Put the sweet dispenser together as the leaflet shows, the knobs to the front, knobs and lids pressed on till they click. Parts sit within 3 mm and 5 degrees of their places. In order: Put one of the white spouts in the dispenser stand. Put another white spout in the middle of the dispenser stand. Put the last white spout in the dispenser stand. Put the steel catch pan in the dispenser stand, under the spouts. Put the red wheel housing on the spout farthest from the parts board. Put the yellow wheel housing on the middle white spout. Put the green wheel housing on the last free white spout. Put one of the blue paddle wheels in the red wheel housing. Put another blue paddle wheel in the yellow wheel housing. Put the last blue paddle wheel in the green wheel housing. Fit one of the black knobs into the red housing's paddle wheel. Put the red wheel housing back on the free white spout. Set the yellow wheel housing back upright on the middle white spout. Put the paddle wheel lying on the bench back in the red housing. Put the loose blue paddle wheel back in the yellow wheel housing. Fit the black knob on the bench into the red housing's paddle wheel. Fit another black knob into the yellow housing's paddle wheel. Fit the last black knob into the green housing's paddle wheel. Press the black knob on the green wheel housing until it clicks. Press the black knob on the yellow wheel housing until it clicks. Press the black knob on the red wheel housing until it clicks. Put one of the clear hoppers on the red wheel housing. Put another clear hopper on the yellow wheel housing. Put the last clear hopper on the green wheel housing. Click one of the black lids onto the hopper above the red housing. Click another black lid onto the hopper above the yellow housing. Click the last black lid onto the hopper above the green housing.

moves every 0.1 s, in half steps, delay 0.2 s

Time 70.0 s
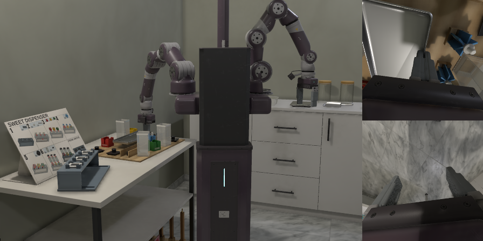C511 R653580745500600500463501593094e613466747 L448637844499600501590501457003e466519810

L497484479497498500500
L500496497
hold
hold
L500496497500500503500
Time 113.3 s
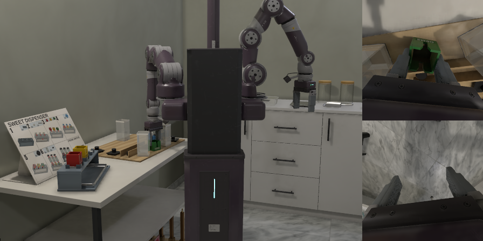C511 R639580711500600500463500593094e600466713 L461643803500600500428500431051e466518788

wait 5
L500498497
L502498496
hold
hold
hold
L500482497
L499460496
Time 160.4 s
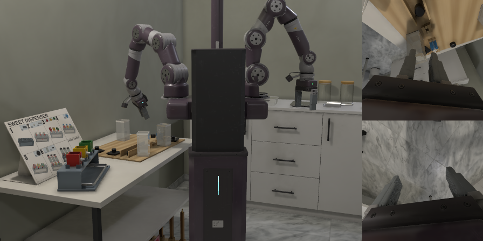C511 R644580720500600500463500593094e605466722 L453605816535584541448481583030e453494770

L544488606506502465500
L543492605504502466500
L542512598504502469500
L538536588502502473500
L525566559502502482500
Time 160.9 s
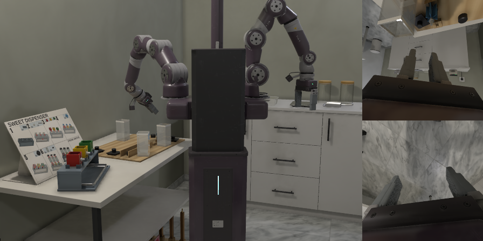C511 R644580720500600500463500593094e605466722 L465605844559568542445496584030e453509784

L512584527503500489500
L504578507
L500556500
L500532500
hold
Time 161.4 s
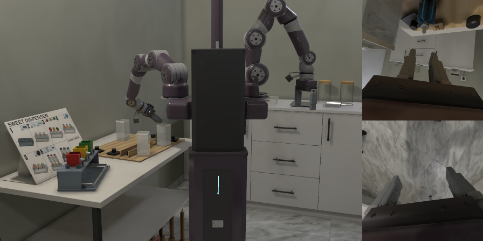C511 R644580721500600500463500593094e605466722 L468622852566562542446501584030e451531791

hold
L500498497500500500500
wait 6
L500498497
hold
hold
hold
L510508499
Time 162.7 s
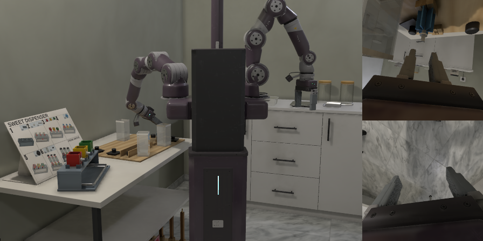C511 R644580720500600500463500593094e605466722 L468624851566562542446500584030e451532791

L518520499500498500500
L516528499
L506526500
L501520499
L500514497
L499506499
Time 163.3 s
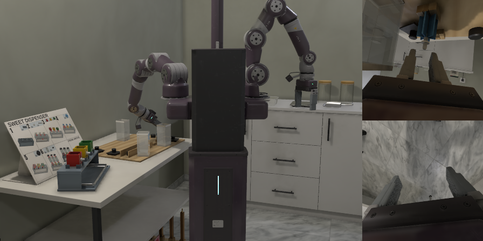C511 R644580721500600500463500593094e605466722 L471630852566562543445501584030e452538792

hold
L501498499
L501498499500498500470
hold
hold
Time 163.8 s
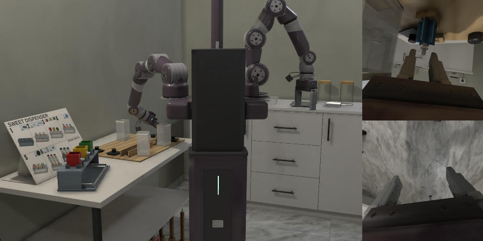C511 R644580720500600500463500593094e605466722 L470631852566562543445500584030e452538792

hold
hold
hold
L501482499
L500466497
L496456487
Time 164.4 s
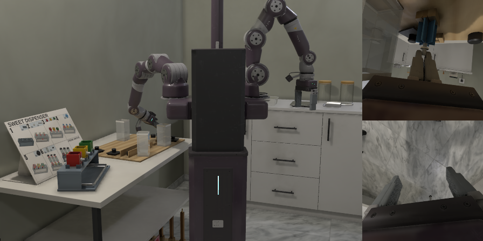C511 R644580721500600500463500593094e605466722 L471630852565562543444500583007e452537792

L490456474499502501500
L480456458498500513500
L471462445499500525500
L468470442499502534500
L472476449496502537500
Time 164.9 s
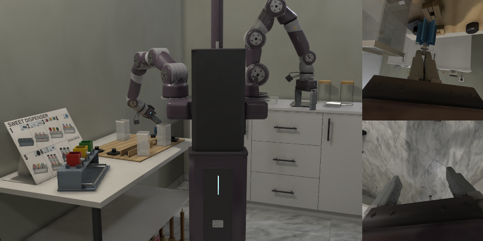C511 R644580721500600500463501593094e605466722 L466620844559568544444495583007e451521788

L475480455494502538500
L475484458494504541500
L476486460493506539500
L476486462492506538500
L476486462492506538500
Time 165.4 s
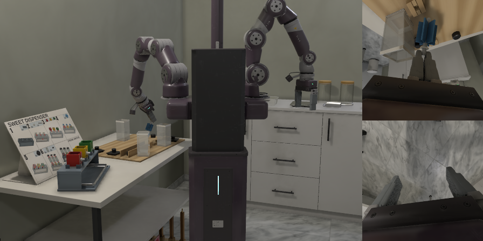C511 R644580720500600500463500593094e605466722 L459615832534585540451480585007e457504781

L476488462490506539500
L477488464489506538500
L479488465487508536500
L479488465486508538500
L477488464486508538500
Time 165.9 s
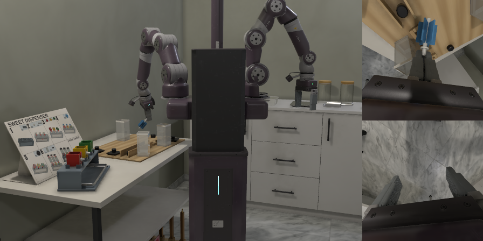C511 R644580720500600500463500593094e605466722 L453612823506595531464473589007e464494778

L477488464485510536500
L476488465485510536500
L477488464483510535500
L477488461483510535500
L477488458480510535500
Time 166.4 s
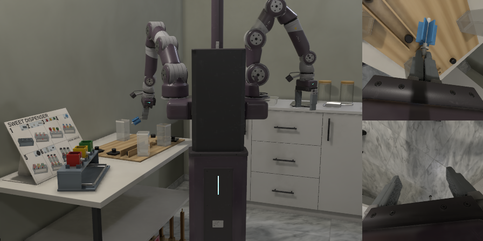C511 R644580720500600500463500593094e605466722 L447608814477595520481476595007e469488781

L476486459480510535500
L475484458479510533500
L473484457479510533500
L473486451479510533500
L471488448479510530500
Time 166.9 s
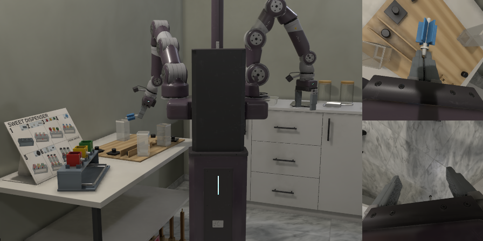C511 R644580720500600500463500593094e605466722 L441604803451587507496489599007e474487782

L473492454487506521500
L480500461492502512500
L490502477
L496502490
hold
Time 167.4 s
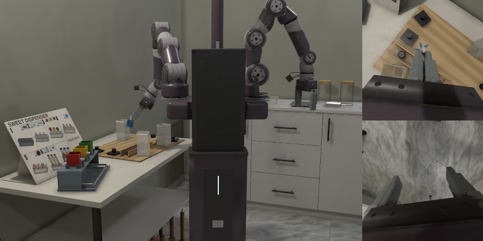C511 R644580720500600500463500593094e605466722 L435603793438578501502500600000e474489784

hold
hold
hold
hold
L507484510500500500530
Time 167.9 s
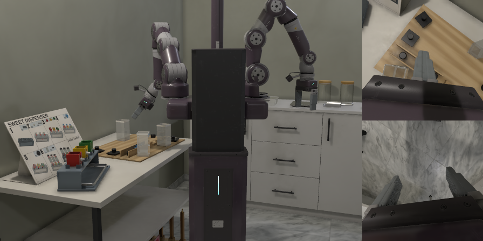C511 R644580720500600500463500593094e605466722 L435603793438578501502500600000e474489784

L512470522503496500500
L516474529508486500500
L514486530514476501500
L513494529518470502500
L510498523521468502500
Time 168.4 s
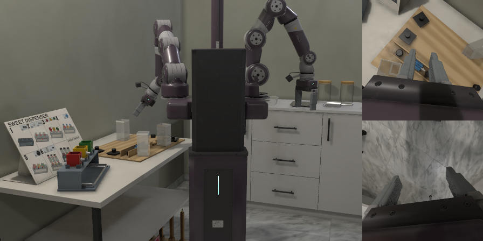C511 R644580720500600500463500593094e605466722 L438599798438578500492494600030e478486783

L511500520521466502500
L509502519521466502500
L509502516520468501500
L509502516520468501500
L509502516521468502500
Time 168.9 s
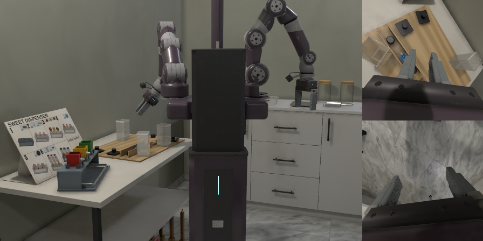C511 R644580720500600500463500593094e605466722 L441599804437577495463476590030e482488786

L508502514521468502500
L508502514521468502500
L508502514521466502500
L507504513521468502500
L507504513521468502500
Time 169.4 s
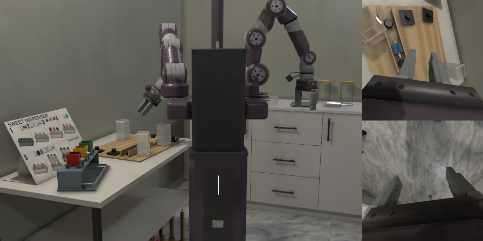C511 R644580720500600500463500593094e605466722 L443600808437577491440459569030e484491788

L507504513520468501500
L508502512520470501500
L504500507514480501500
hold
hold
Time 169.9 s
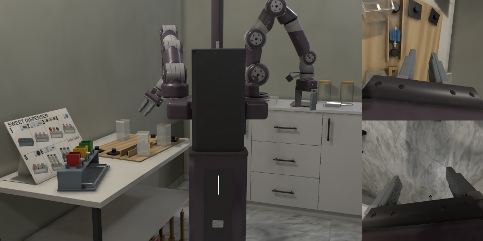C511 R644580720500600500463500593094e605466722 L445601812439578487426448543030e485493790

hold
hold
L503500503508488500500
L505502509515474502500
L508504512520466501500
L508504514521466502500
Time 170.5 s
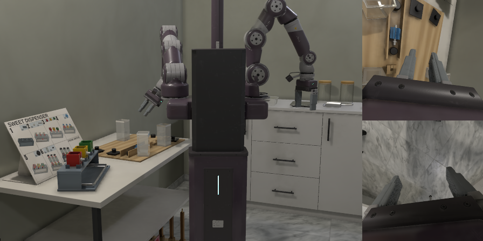C511 R644580720500600500463500593094e605466722 L445601812439578487423447536030e485493790

L507504513521468502500
L507504510521468502500
L507504510520466501500
L507504510520466501500
L508504512520468501500
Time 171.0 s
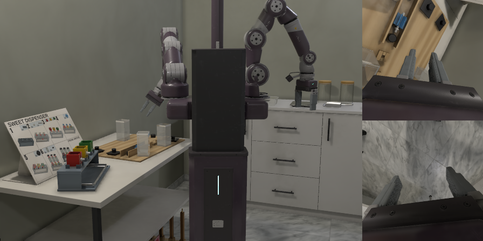C511 R644580720500600500463500593094e605466722 L448602816442580483419441501030e485496792

L508504512520468501500
L507504510520466501500
L507504510520466501500
L507504510520466501500
L507504510518468502500
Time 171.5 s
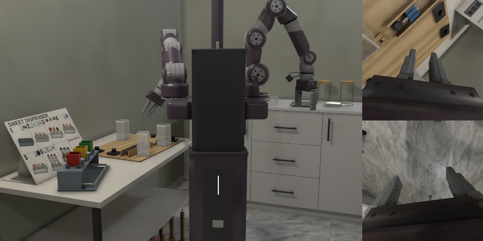C511 R644580720500600500463500593094e605466722 L450604819447582480425443466030e485498793

L507504510518468502500
L508504512520466501500
L508504512518466499500
L507504510518466499500
L507504510518466499500
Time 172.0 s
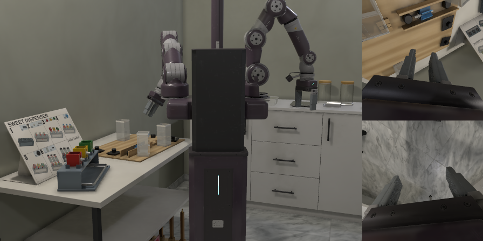C511 R644580720500600500463500593094e605466722 L452605822452585479442451435030e484500795

L507506510518466499500
L508506512517466501500
L508504512517466501500
L508504512518466499500
L508504512518466499500
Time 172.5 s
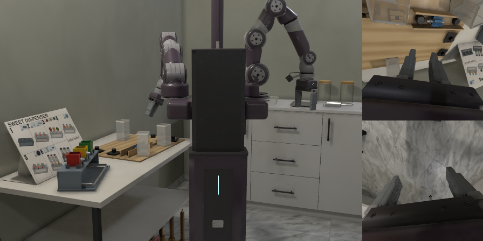C511 R644580720500600500463500593094e605466722 L454607826458588478466463414030e484502795

L507506513516466499500
L507506513516464499500
L508506512517464498500
L508506512517466498500
L508504512517466498500
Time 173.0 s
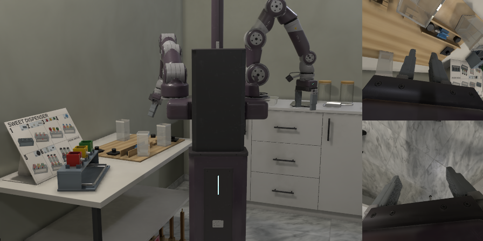C511 R644580721500600500463500593094e605466722 L456609829465591480497477403030e482503796

L509504513514464498500
L509506513514464498500
L508506514516464496500
L507506513514464495500
L508506512513464496500
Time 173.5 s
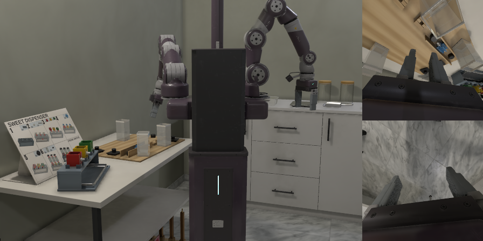C511 R644580721500600500463500593094e605466722 L459611833473595482528490405030e481505797

L509506513513466496500
L511506515514466495500
L509508516514464495500
L509508516513464496500
L509508516512464495500
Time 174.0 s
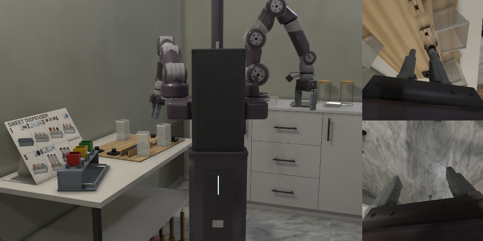C511 R644580721500600500463500593094e605466722 L461613837482597487558500418030e480507797

L511508517512464492500
L511508517512464492500
L511508517512464492500
L512510519512464492500
L512512522512464492500
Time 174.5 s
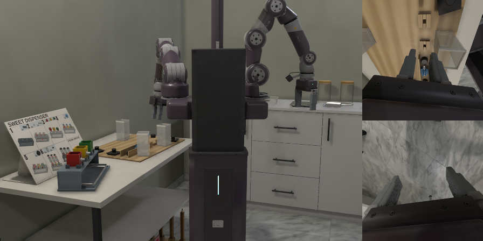C511 R644580721500600500463500593094e605466722 L464615842490599492582503443030e478509798

L513512520509464492500
L512514522509466492500
L512520522507476493500
L511524520504486496500
L508514512503494497500
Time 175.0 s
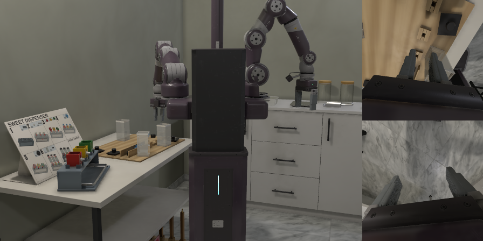C511 R644580721500600500463500593094e605466722 L467619848499600498596501472030e477514800

hold
hold
hold
L499498499
L499496499
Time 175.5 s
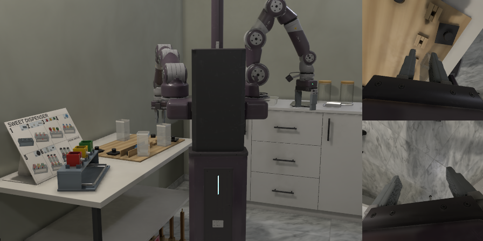C511 R644580720500600500463500593094e605466722 L468622850500600500597500476030e478516801

L500482497
L497462491500500500540
L494444473
L489438453
L484452430
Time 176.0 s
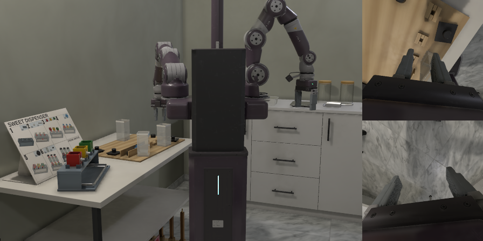C511 R644580721500600500463500593094e605466722 L468615848500600500597500476068e477510798

L478472414
L475494403
L475510403
Re500502500 L475522403499500501500e475476479
L475530406e472488485
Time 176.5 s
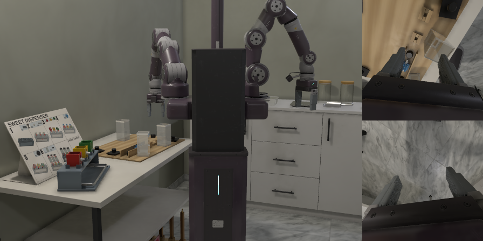C511 R644580720500600500463500593094e605466722 L463610827501600501597500476070e474495788

Re497504500 L478540411e468502492
L480544423
L486538444
L491532464
L498518483
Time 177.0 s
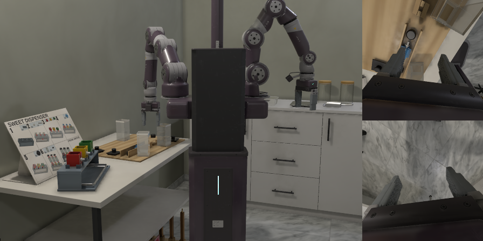C511 R644580720500600500463500593094e604466722 L457620806500600501597500476070e466496786

hold
hold
L499498499
L497498500500500500460
L493494501500496500460
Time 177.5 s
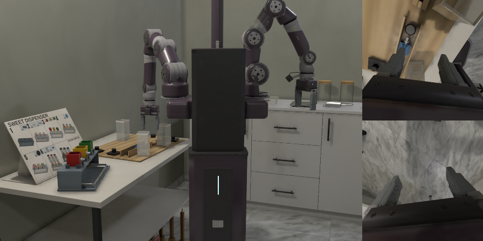C511 R644580720500600500463500593094e604466722 L457622804500600500597500476070e465497787

L489490502503488500460
L487494501504478499482
L489502500507470499500
L491506503507464499500
L491504503508462500500
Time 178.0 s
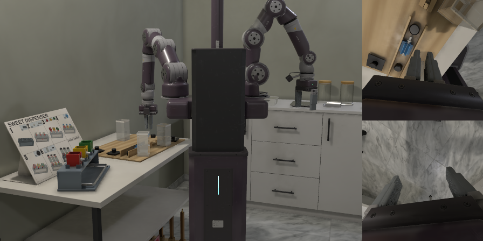C511 R644580720500600500463500593094e604466722 L454621805500600503599500490014e463497785

L493506501508462500500
L493506501508462500500
L493504501507462499500
L493502501507462499500
L493504501507462499500
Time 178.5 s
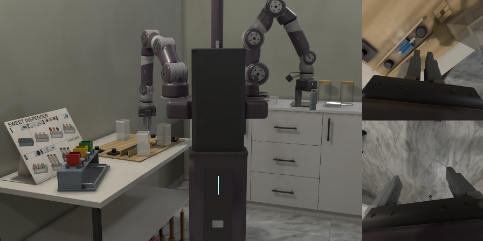C511 R644580720500600500463500593094e604466722 L452623805498600510597499525014e462499783

L493504501507462502500
L493504501507464502500
L496504501506462500500
L496504501506462500500
L494504500506462500500
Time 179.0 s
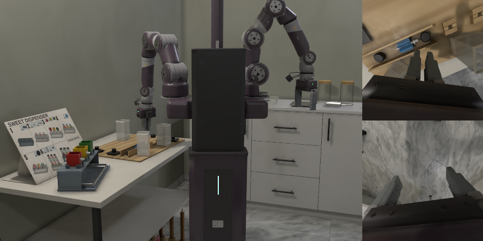C511 R644580720500600500463500593094e604466722 L451625806494599514582497557014e464501780

L494504500504462502500
L494504500504462502500
L494504500504462502500
L494504500503462500500
L494504500503462500500
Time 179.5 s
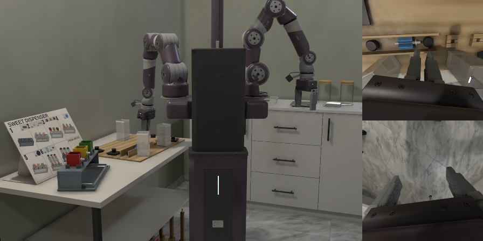C511 R644580720500600500463500593094e604466722 L449626806488598515558495582014e465503779

L494506500503462500500
L494504500503462500500e507508504
L496504498503462500500
Re507494499 L496504498503462500500e506504500
L494504497501462501500
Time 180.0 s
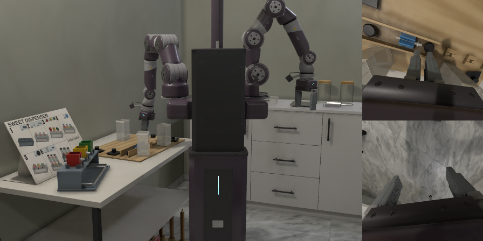C511 R644580720500600500463500593094e603467722 L448628806483598512526493596014e466505781

L494506497500462500500
L497506497500460500500
L496504498500462500500
L496504498501462499500
L497506497500462497500
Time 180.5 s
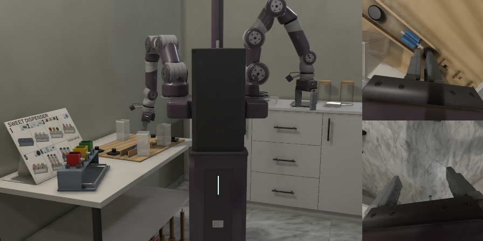C511 R644580720500600500463500593094e605466722 L446629806479598506490492599014e467506785

L497506497499462499500e497508511
L496506498499462499500
L497506497499462499500
L497506497500462497500
L497506497500462497500
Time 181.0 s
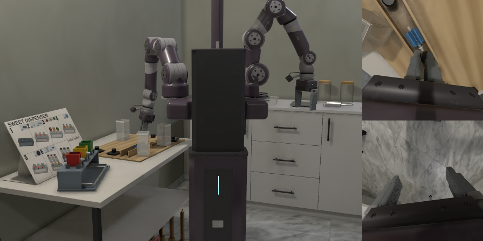C511 R644580720500600500463500593094e604466722 L445631805480598498456493590014e465508788

L497506497497462497500
L497508497497462497500
L499508499499462496500
L499508499499462496500
L499510499499462496500
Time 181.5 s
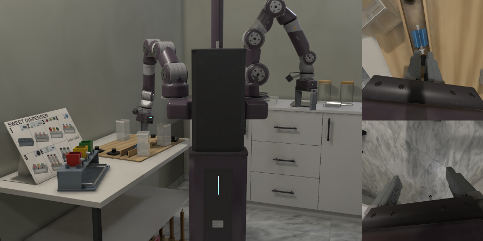C511 R644580720500600500463500593094e604466722 L445633805485598490428496569014e463510791

L499510496499464496500
L497512497499472496500
L499512499500482497500
L500508500500492497500
hold
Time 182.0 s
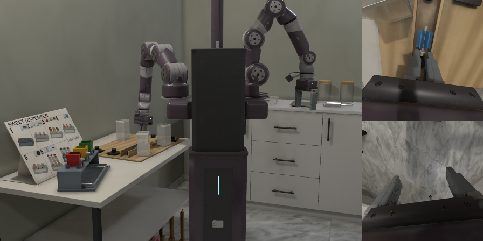C511 R644580720500600500463500593094e604466722 L445637805492599485411500546014e460514792

hold
L500498497
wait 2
L501510504
L504522510
L505528512
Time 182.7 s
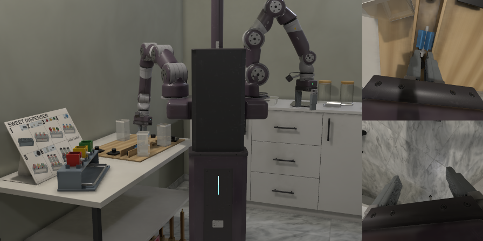C511 R644580720500600500463500593094e604466722 L445637805493599485411500545014e459515792

L504524510
L503522503
L500520500501500501500
L499514496
L497508491
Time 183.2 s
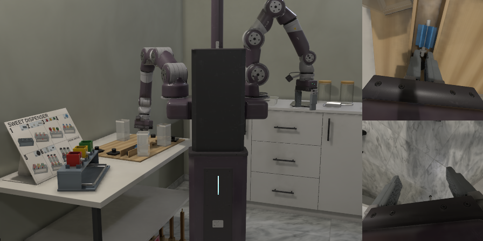C511 R644580721500600500463500593094e604466722 L445644807493599485411501545014e460522795

L495502488
L494500484
L493500484
L493500484
L492500486
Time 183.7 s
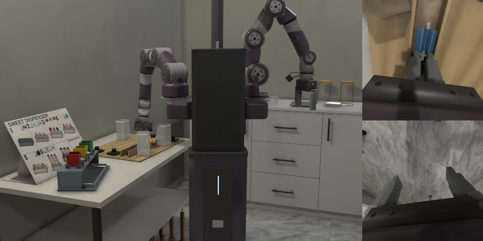C511 R644580720500600500463500593094e604466722 L444646805492599485411500545014e458522794

L495500488
hold
hold
L503500503
L507500510
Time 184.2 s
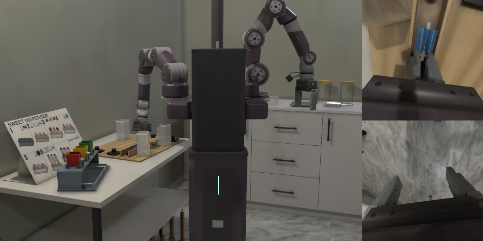C511 R644580720500600500463500593094e604466722 L443646802492599485411500545014e457522793

L508498514
L507498513
L504498507
hold
hold
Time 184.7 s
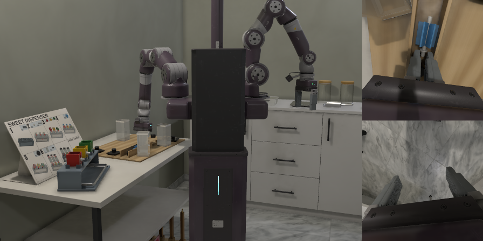C511 R644580720500600500463500593094e604466722 L445646805492599485411500545014e459523794

hold
L500506500
L501514501
L501516501
L501512501
L500506500
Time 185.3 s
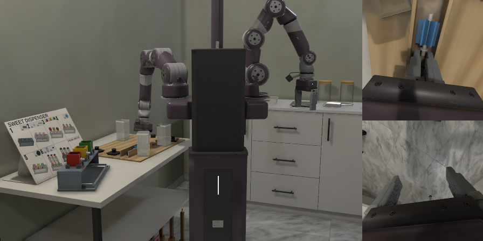C511 R644580720500600500463500593094e604466722 L445648805492599485411500545014e459525795

hold
hold
L501502499499500499486
hold
hold
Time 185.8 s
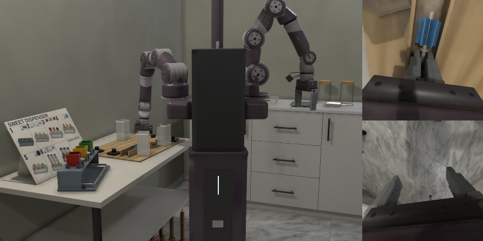C511 R644580720500600500463500593094e604466722 L445649806492599485411500545014e459526795

L499500499
hold
hold
L499484499
L499468499
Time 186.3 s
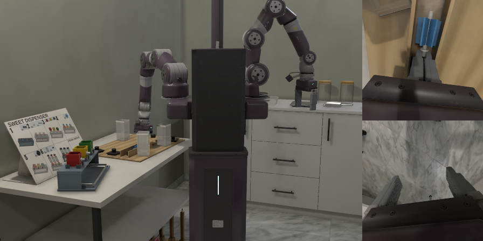C511 R644580720500600500463500593094e604466722 L445649806493599484411501545007e459526795

L499456493
L495450483
L483440464500506503500
L471434442503512506500
L463436425503518509500
